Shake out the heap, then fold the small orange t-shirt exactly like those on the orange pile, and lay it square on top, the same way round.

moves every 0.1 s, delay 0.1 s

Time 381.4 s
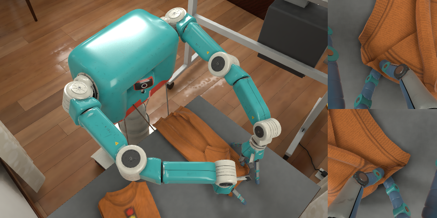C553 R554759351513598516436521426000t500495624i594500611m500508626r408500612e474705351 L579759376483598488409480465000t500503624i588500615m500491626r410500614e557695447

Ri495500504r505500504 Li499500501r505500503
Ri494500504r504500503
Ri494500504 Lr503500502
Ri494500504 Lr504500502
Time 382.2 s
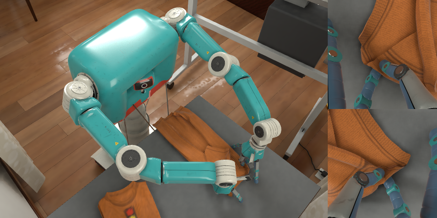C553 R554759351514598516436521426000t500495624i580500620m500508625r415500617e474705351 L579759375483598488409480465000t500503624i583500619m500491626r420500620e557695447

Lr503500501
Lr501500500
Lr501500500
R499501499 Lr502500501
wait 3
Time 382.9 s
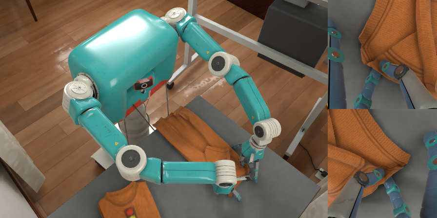C553 R554759351514598516436521426000t500495624i575500622m500508625r415500617e474705351 L579760376483598488409480465000t500503624i581500620m500491626r425500622e558695447

hold
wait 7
Le504505504
hold
R499501500 Le503506503
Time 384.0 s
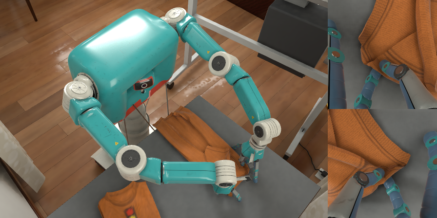C553 R554759351514598516436521426000t500495624i575500622m500508625r415500617e474705351 L578760376483598488409480465000t500503624i581500620m500491626r425500622e558695447

hold
Le503507503
hold
Le502508503
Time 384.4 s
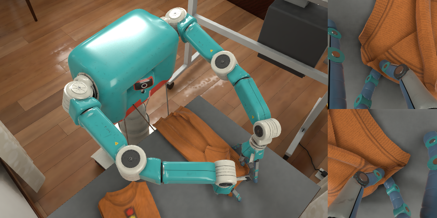C553 R554759351514598516436521426000t500495624i575500622m500508625r415500617e474705351 L578760376483598488408480465000t500503624i581500620m500491626r425500622e560697448

L500500501
R498494500498500499500 L501494502499499499500e513501510
R497486500497500497500 L500486502497499497500e523493518
R496480501496501496500 L500479503496499497500
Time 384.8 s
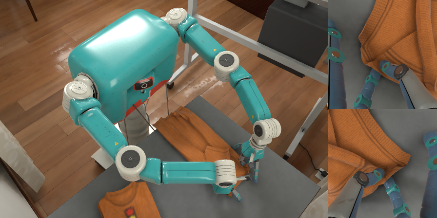C553 R554758351514598515436520426000t500495624i575500622m500508625r415500617e474704350 L579759376483598488409480465000t500503624i581500620m500491626r425500622e562699450

R495479503496501496500 L498478504496499496500
R494481504495500495500r501500500 L497480505495499496500
R494482504495500495500 L497481506494499496500
R492482506494501495500 L496481508494498495500
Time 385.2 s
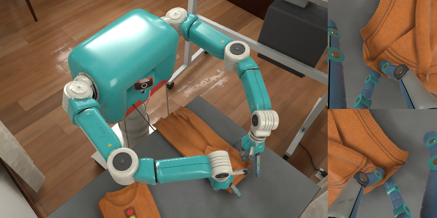C553 R552751352520598508437520425000t500495624i575500622m500508625r415500618e468700346 L578751377489598481408483465000t500503624i581500620m500491626r425500622e572693458

R490483507494501494500r504500502 L495482509494498495500
R490484509494500494500r506500503 L494484510493499495500
R490485510494500494500 L493485510493499494500
R489486511493501494500r505500502 L492485512493498494500
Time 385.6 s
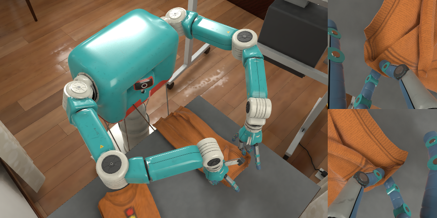C553 R549744354529596499438518424000t500495624i575500622m500508625r419500619e462696342 L577744380497596472408486464000t500503624i581500620m500491626r425500622e579686468

R487486511493501494500r504500502 L491485512493498495500
R487486513494501494500 L490486513493498495500
R487488514494501494500 L489487514493498495500
R487489514493501494500 L488489515493498495500
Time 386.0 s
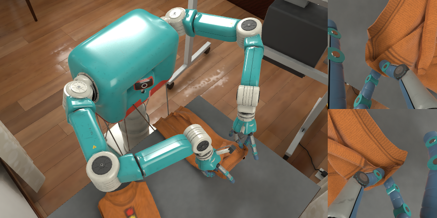C553 R544738359537592489439516423000t500495624i575500622m500508625r424500622e456693339 L573738385506592461408490463000t500503624i581500620m500491626r425500622e583680476

R486490514493500494500 L488490515493498495500
R487492514494500495500 L488492515494499495500
R487494514494500495500 L489493514494500495500
R488495514494500495500 L490494513494500495500
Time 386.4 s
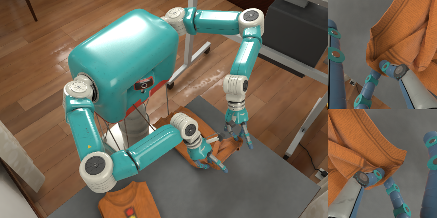C553 R539734365545587480439514422000t500495624i575500622m500508625r425500622e453691338 L569734391514587452408493461000t500503624i581500620m500491626r425500622e586675484

R488495513494500495500 L489495513494500494500
R488496513494500495500e499495500 L489496513495500494500
R489496512494500495500 L489497513495500495500m500530479
R490497511495500496500 L491497512496499496500
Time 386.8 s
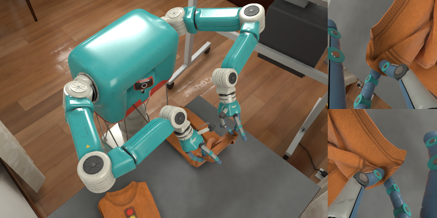C553 R534733370552581472440511420000t500495624i575500622m500508625r425500622e452689337 L564732396521581445408497462000t500503624i581500620m500491626r425500622e587674488

R491498511496500497500 L492498511496499496500
R494498507497500498500 L494498507
R497498503
hold
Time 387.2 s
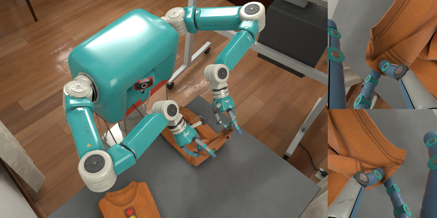C553 R531732374556576467441509420000t500495624i575500622m500508625r425500622e452689338 L561732400525576440408500461000t500503624i581500620m500491626r425500622e588674490

hold
hold
R500494501499500499500 L499494501499500499500
R500489500498500497500 L500489500497500498500
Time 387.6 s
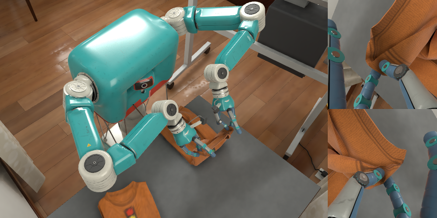C553 R531732374556576467441509420000t500495624i575500622m500508625r425500622e452689338 L561732400525576440408500461000t500503624i581500620m500491626r425500622e588674490

R500486501497500497500 L500486500496500497500
R500485500496500497500 L500485501497500497500e498491503
R500486500497500497500 L500486501497500497500
R499488500497501498500 L500488500497500497500
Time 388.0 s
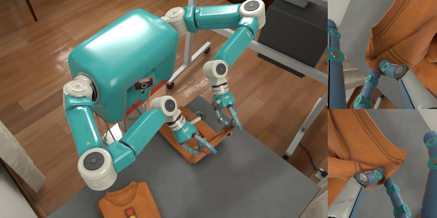C553 R532726374560572464441508419000t500495624i575500622m500508625r425500622e453686338 L562726400528572437408502461000t500503624i581500620m500491626r425500622e587671491

L500492500
R500496501
hold
hold
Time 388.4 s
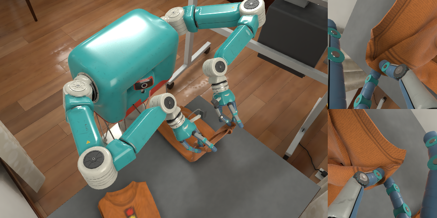C553 R532724374560570462441507420000t500495624i575500622m500508625r425500622e453685338 L562724400529570435408502461000t500503624i581500620m500491626r425500622e587670492

hold
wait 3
B497500500
B487500502
B472500505
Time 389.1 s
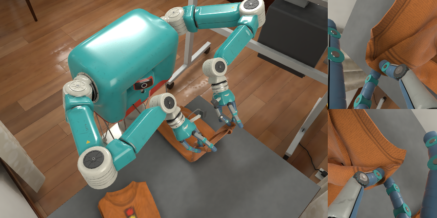C553 R531724375560571462441507420000t500495624i575500622m500508625r425500622e453685339 L561724400529570435408502461000t500503624i581500620m500491626r425500622e587670492

R496497503 B459500507
R497497503500500499500 B450500509
B445500511
B446500512
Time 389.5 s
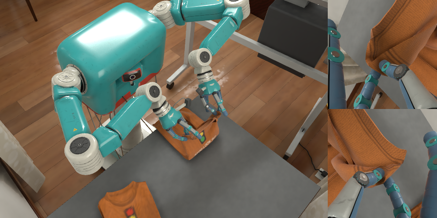C553 R518724388561570463442508419000t500495624i575500622m500508625r425500622e442685349 L548724415530570436409502460000t500503624i581500620m500491626r425500622e574670505

B452500511
R500499499 B463501510
B478501507
hold
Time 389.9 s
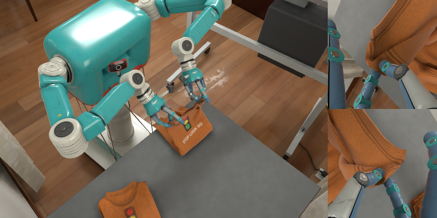C553 R505723401562570464444508418000t500495624i575500622m500508625r425500622e429685362 L535723428532570436409503458000t500503624i581500620m500491626r425500622e558670520

hold
hold
hold
hold
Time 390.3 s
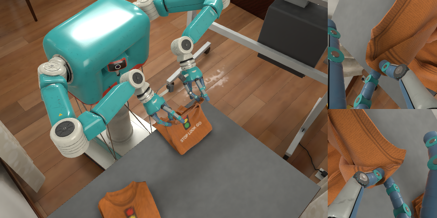C553 R506724403562570465444508417000t500495624i575500622m500508625r425500622e429685363 L535724430532570436410503457000t500503624i581500620m500491626r425500622e556670523

hold
hold
hold
B500500500
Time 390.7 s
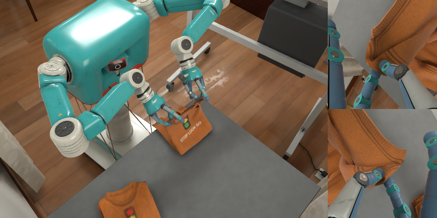C553 R506724403562570465444508417000t500495624i575500622m500508625r425500622e429685363 L535724430532570436410502457000t500503624i581500620m500491626r425500622e556670523

R499499501 L499499501
R496504505 L496504504
R492510510499500500500 L493510508
R490514513 L492515510501500499500
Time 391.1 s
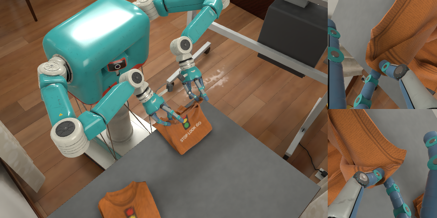C553 R505725404562570465444508417000t500495624i575500622m500508625r425500622e429685363 L534725431532570436410503457000t500503624i582500620m500491626r425500622e556670523

R489516514499499501500 L491516511
R488518513 L490517512501500499500
R488519514499499500500 L490519512501499499500
R488521515498499500500 L489521513501498498500
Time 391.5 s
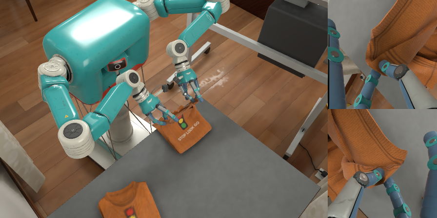C553 R500733410562570464445506417000t500495624i575500622m500508625r425500622e432690365 L530733436533571437410504457000t500503624i582500620m500491626r425500622e557674522

R487524515498498500500 L489523514501497498500
R487523515498496500500 L489523513501496497500e500513487
R488522513498496499500e506515503 L490522512500496497500
R492519509496497497500e507515506 L492518509498495496500
